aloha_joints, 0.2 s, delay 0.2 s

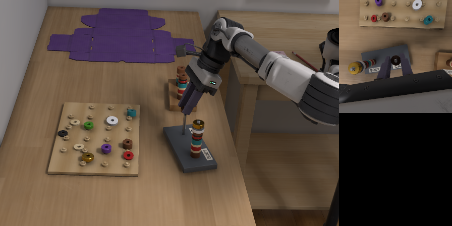R joints -78 106 77 137 95 85 -87, 640 72 107, 38 17 -91, 42 -91 1, 25. Torso joints 581. Base. Camera 570 1344 866, 7 -85 -52, -99 -12 6
[-1.359, 1.847, 1.349, 2.386, 1.654, 1.481, -1.520, 0.23, 0.581, 0.000, 0.000, 0.000]

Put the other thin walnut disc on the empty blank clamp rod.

[-1.332, 1.779, 1.546, 2.430, 1.852, 1.417, -1.593, 0.16, 0.581, 0.000, 0.000, 0.000]
